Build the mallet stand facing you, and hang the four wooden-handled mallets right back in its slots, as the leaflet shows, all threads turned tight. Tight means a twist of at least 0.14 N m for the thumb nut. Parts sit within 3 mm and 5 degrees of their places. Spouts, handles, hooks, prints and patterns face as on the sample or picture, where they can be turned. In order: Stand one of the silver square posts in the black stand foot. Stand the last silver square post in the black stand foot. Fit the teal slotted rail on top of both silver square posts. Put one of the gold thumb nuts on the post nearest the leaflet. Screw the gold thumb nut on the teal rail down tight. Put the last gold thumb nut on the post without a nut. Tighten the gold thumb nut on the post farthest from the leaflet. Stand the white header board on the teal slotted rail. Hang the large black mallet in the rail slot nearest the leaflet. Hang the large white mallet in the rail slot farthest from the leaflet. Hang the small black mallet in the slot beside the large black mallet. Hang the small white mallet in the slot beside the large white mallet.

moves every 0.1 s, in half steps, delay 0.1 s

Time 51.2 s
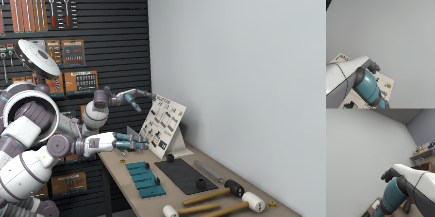C513 R470602548581533548558465426119t521486652i530630654m506630655e316659528 L475599719582540459445533423119t521513652i530370654m506370654e364664791

hold
R500496500 L500496500e500508490
R500490500e509506506 L500488500e501522464
R500478500e516506511 L500478500e503528443
R499468498e518498511 L498468501e501522434
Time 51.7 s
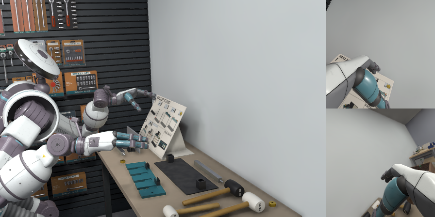C513 R470600548581533548558465426119t521486652i530630654m506630655e318660529 L475597719582540459445533423119t521513652i530370654m506370654e365667786

R499460498e518486507 L498458501e500508436
R500450500e519480506 L498450501e504496435
R500442500500500500500e524476502 L500442500e510488436
R500444500e524474502 L500444500e508482444
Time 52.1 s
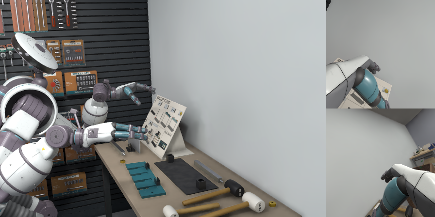C513 R470591548581533548558465426119t521486652i530630654m506630655e321658530 L474588719582540458445534424119t521513652i530370654m506370654e365668776

R500452500e518474504 L500452500e502478456
R501456502e514474505 L501456502502498499500e498474464
R500452500e515472504 L501452502e503472463
R500452500e514472505 L500452500e502470466
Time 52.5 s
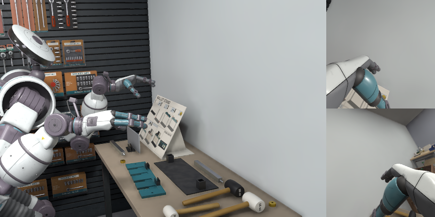C513 R470580548581533548558465426119t521486652i530630654m506630655e326651530 L475577719582539459445534424119t521513652i530370654m506370654e366661765

R500454500e514470505 L500454500e501468467
R500454500e514470505 L500454500e501468467
R500454500e512470506 L500454500e499466468
R500454500502500499500e512470506 L500452500e499464471
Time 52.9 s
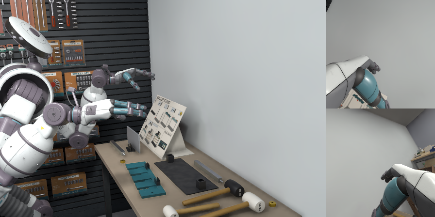C513 R470570548581533548558465426119t521486652i530630654m506630655e329645531 L475567719582539459445535424119t521513652i530370654m506370654e367655758

R500452500e512470506 L499452498e499464471
R500450500e516470505 L500452500e500462470
R500450500e516468505 L500452500e497462470
R500454500e513468508 L500452500e496460471
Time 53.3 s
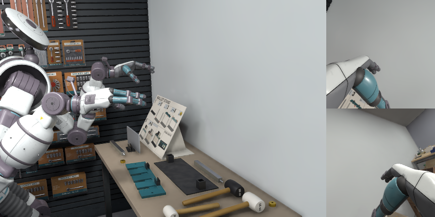C513 R470561548581532549558466426119t521486652i530630654m506630655e332638532 L475557719582539459445535424119t521513652i530370654m506370654e366647753

R500452500e514468509 L498452501e495460469
R500452500e516470511 L498452501e493460468
R500452500e516470511 L500454500e491458467
R500456500e514470515 L500456500e488458467
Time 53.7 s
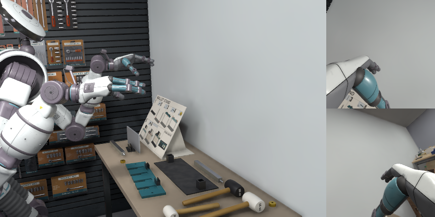C513 R470551548581532548558466426119t521486652i530630654m506630655e335632534 L474548719582539459445535424119t521513652i530370654m506370654e365639746

R498456501e516470515 L500456500e486458461
R498458501e516472518 L500460500e483460457
R500466500498500501500e511476522 L501472502e475464456
R503480500e509484523 L501484502498498501500e475474456
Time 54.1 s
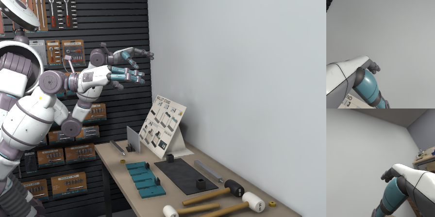C513 R469543548581532548558466426119t521486652i530630654m506630655e338626538 L474540718582539459445535424119t521513652i530370654m506370654e361631739

R503490500498500501500e510494517 L502496503e485490456
R501502502e507502510 L503508500e497502465
Re506502501 L502504499501500502500e504504482
Le506498495
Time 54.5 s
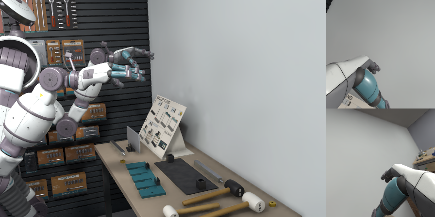C513 R470543548581534548558465426119t521486652i530630654m506630655e339626541 L475541719582540459445533423119t521513652i530370654m506370654e359630733

R500494500
hold
hold
L500498500 B500498500
B500495499
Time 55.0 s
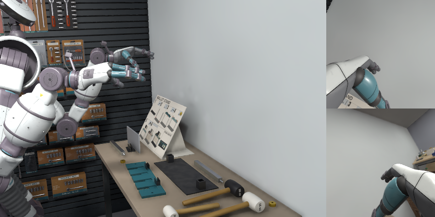C513 R470542548581533548558465426119t521486652i530630654m506630655e339626540 L475540719582540459445534423119t521513652i530370654m506370654e359630732

B500491499
B500487498
B500483498
B499479497
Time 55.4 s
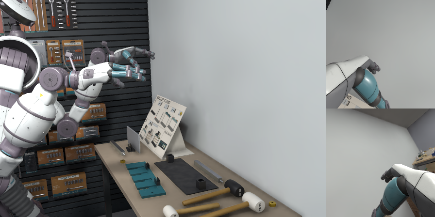C513 R471542544581533548558465426119t521486652i530630654m506630655e341626536 L477540715582540459445534424119t521513652i530370654m506370654e362630727

B499475497
B499472497
B500469497
B500467496
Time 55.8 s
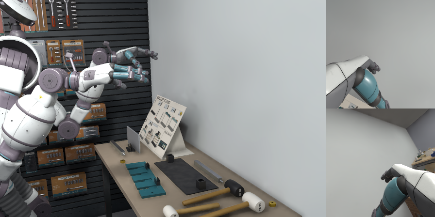C513 R474542535582533547557465426119t521486652i530630654m506630655e343626529 L480540706582540458444534424119t521513652i530370654m506370654e365630720

B500464495
B499462495
B499461495
B499460495
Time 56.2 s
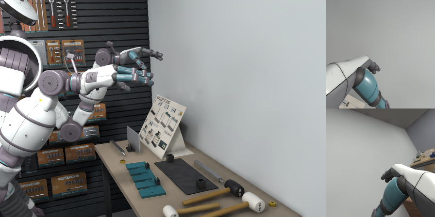C513 R479542518582533546556465425119t521486652i530630654m506630655e349626512 L488540689581540457443534425119t521513652i530370654m506370654e374630703

B499458495
B499457495
B499458495
B499459495
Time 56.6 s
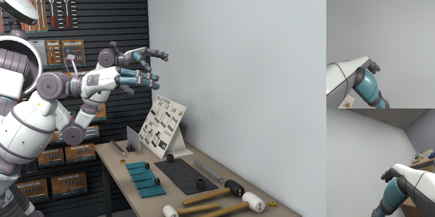C513 R484542501583533545555465424119t521486652i530630654m506630655e353626496 L495540671580540456442534426119t521513652i530370654m506370654e381630686

B499459495
B499460495
B499461495
B500464496
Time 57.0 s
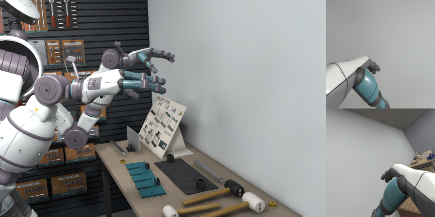C513 R487542485583533544554465423119t521486652i530630654m506630655e357626484 L501540656580540455441534426119t521513652i530370654m506370654e387630674

B500466496
B500469496
B499471496
B499474497
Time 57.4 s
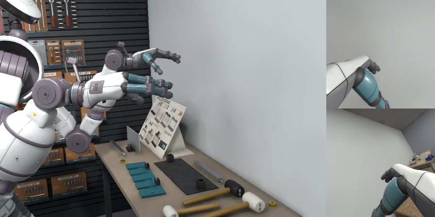C513 R492542469584533543553465423119t521486652i530630654m506630655e361626468 L508540639579540454440534427119t521513652i530370654m506370654e394630658

B499478498
B500482498
B500486498
B500490498
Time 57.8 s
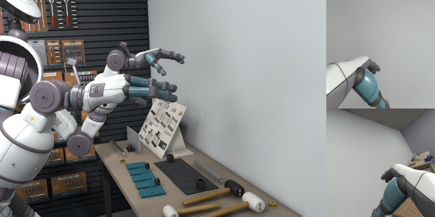C513 R494542459584533542553466422119t521486652i530630654m506630655e363626461 L511540629579540453440534427119t521513652i530370654m506370654e397630651

B500494499
hold
hold
hold
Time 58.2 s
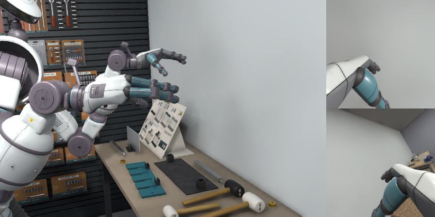C513 R494542457584533542552465422119t521486652i530630654m506630655e364626460 L512540627579540453440534428119t521513652i530370654m506370654e398630649

L502508503502500503500t500498501i500502501m500502500e499498518
L507520502506502505500t500495501i500506501m500506500e496494545
L516540505511502512500t500491501i500509501m500509500e493484588
L523558511517504517500t500490501i500510500m500511500e489468623
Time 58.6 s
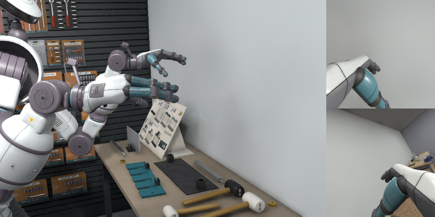C513 R494542457584533542552465422119t521486652i530630654m506630655e364626460 L512542628578543454439534429115t522510653i530375655m506374654e397628657

L530574517522504523500t500489500i500510500m500511500e490450644
L534590522526504528500t500489500i500510500m500511500e491454616
L537598523527504530500t500489500i500510500m500511500e496466575
L536598518527506530500t500489500i500510500m500511500e502476543
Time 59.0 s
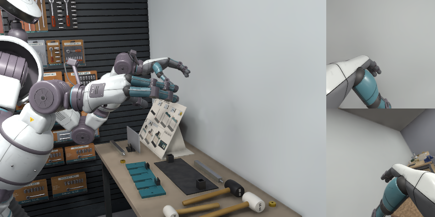C513 R494542458584533542552465422119t521486652i530630654m506630655e364626460 L518559632568562461432535435088t522496653i530388655m506387654e395620679

L536596515527506530500t500489500i500511500m500511500e507478532
L537596517527504530500t500490500i500511500m500511500e511476524
L539596519529504529500t500490500i500511500m500511500
L539596519529504529500t500491500i500511500m500511500
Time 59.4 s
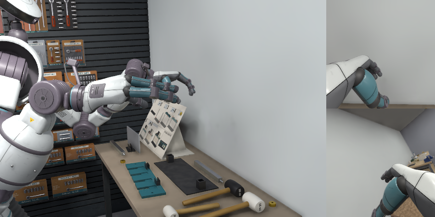C513 R494542458584533542552465422119t521486652i530630654m506630655e364626460 L525580636553580473423531444062t522484653i530402655m506401655e397616684

L537600517529504529500t500491500i500511500m500511500
L536598515527504530500t500491500i500506500m500505500e525478507
L537598517527504530500t500497500i500505500m500505500e528474504
L537598517527504530500t500497500e530476497
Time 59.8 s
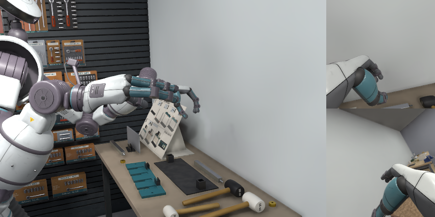C513 R494542458584533542552465422119t521486652i530630654m506630655e364626460 L531598640537592486417527451041t522474653i530413655m506412655e400613685

L539600516527504527500t500500499m500501500e533478488
L538600514527504527500t500492499i500505499m500502500
L538600514527506527500t500499500i500500499m500501500
L538600514529506529500t500499500i500501500
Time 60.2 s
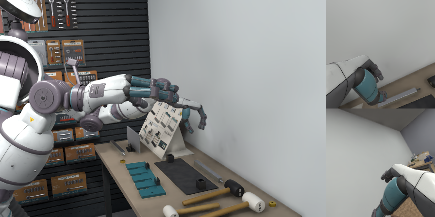C513 R494542458584533542552465422119t521486652i530630654m506630655e364626460 L538621645516599506411517458033t522469653i530417654m506415655e409607682

L539602516529504529500i500497501
L539600516527504527500e549474459
L535598514523504525500i500499500e545476457
L530590510521504522500e541480455
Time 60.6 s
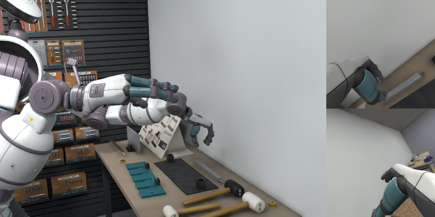C513 R494542458584533542552465422119t521486652i530630654m506630655e364626460 L545641649496597525407506464034t522470653i530415655m506415655e419602674

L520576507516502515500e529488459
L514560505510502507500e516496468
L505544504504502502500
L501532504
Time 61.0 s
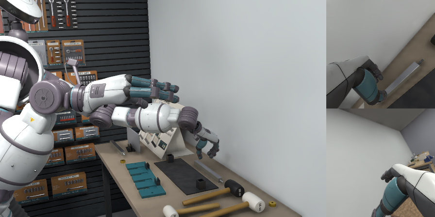C513 R494542458584533542552465422119t521486652i530630654m506630655e364626459 L548654652487593534406500465034t522470653i530415655m506415655e423600668

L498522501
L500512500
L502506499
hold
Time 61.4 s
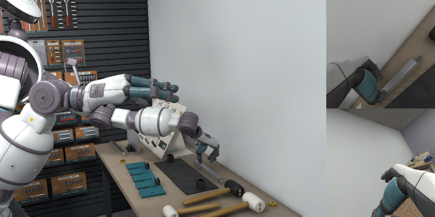C513 R494542458584533542552465422119t521486652i530630654m506630655e364626460 L548659652487593535406500466034t522470653i530415655m506415655e422602666

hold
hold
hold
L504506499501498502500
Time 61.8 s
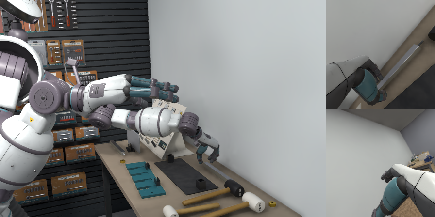C513 R494542458584533542552465422119t521486652i530630654m506630655e364626460 L549659652488593535406500466034t522470653i530415655m506415655e422602666

L510516500
L513528498501496502500
L510540500
L507540500
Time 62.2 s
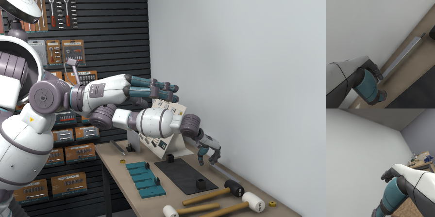C513 R494542458584533542552465422119t521486652i530630654m506630655e364626460 L550663652486593535407499463034t522470653i530415655m506415655e425601662

L503534500
L500522500
L499512498
L498506501
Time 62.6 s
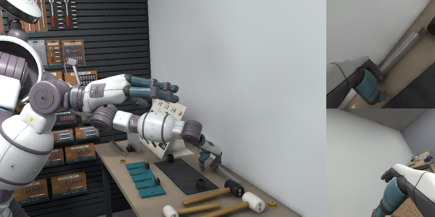C513 R494542458584533542552465422119t521486652i530630654m506630655e364626460 L551668652486593535407500463034t522470653i529416654m506415655e425602659

hold
Li501499500
L501504502t500499500i501501500m500502500
Lt500496500i500504500m500505500
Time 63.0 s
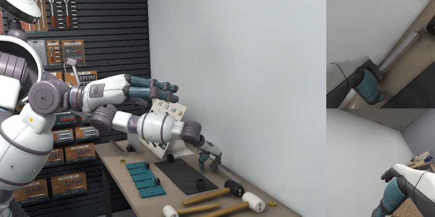C513 R494542458584533542552465422119t521486652i530630654m506630655e364626460 L551669652487593535407500464033t522470653i530417654m506415655e424602660

hold
Lt500496500i500504500m500505500
Lt500497500i500504500m500505500
Lt500497500i500504500m500505500
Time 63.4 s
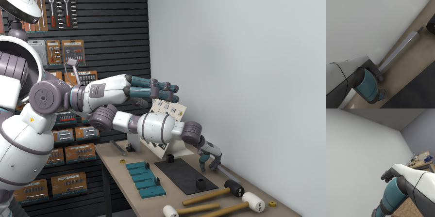C513 R494542458584533542552465422119t521486652i530630654m506630655e364626460 L551669652486593535407500464023t522465653i530421654m506422655e425602659

Lt500497500i500504500m500505500
Lt499497500i500504500m500505500
Lt499497500i500504500m500505500
Lt500496500i500504500m500505500
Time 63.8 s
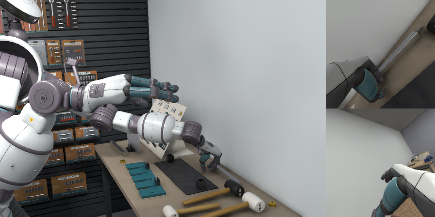C513 R494542458584533542552465422119t521486652i530630654m506630655e364626460 L551669652486593535407500463014t521462653i530426654m506428655e425602659

Lt500496500i500504500m500505500
Lt500496500i500504500m500505500
Lt500496500i500505500m500505500
Lt500496500i500505500
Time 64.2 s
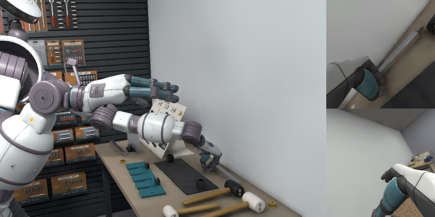C513 R494542458584533542552465422119t521486652i530630654m506630655e364626460 L551669652486593535407500463006t521458653i530430655m506433655e425602659

Lt500496500i500505500
Lt500496500
Lt500496500
Lt500496500
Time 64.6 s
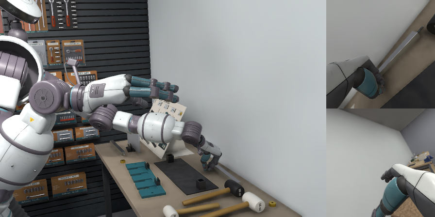C513 R494542458584533542552465422119t521486652i530630654m506630655e364626460 L551669652486593535407500463000t522453653i530435655m506436655e425602659

Lt500496500
Lt500497499i500503499m500501499
Lt501485495i500511496m500505498
Lt501491496i500507497m500503498
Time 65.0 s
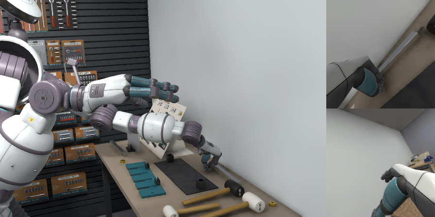C513 R494542458584533542552465422119t521486652i530630654m506630655e364626460 L551669652486593535407500463000t521450653i530436655m506437654e425602659

Lt501494498i500504498m500500499
Lt501505500i500493500m500490501
Lt500517501i500483501m500482502
Lt500520501i500486500m500484501
